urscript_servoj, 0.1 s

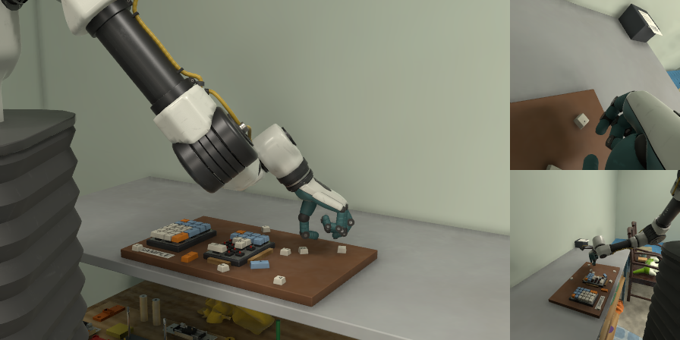R joints -11 39 87 1 -73 89, 319 -569 50, 0 0 -100, 17 -99 0, 14, tips 18 26 107, 17 68 108, 6 43 74, -10 41 66, -21 39 60. Torso joints 447. Base. Camera -940 -506 485, 97 6 -22, 6 -100 -1
servoj([-0.1913, 0.6793, 1.5251, 0.0171, -1.2701, 1.5501])
rq_move(217)
set_thumb([0.018, 0.026, 0.107])
set_index([0.017, 0.068, 0.108])
set_middle([0.006, 0.043, 0.074])
set_ring([-0.010, 0.041, 0.066])
set_little([-0.021, 0.039, 0.060])
set_torso([0.447])
set_base([0.000, 0.000, 0.0000])

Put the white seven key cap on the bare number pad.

servoj([-0.2898, 0.7263, 1.6330, 0.0496, -1.1802, 1.4558])
set_thumb([0.017, 0.026, 0.107])
set_index([0.017, 0.067, 0.108])
set_little([-0.021, 0.039, 0.059])
set_base([0.000, 0.000, 0.0001])
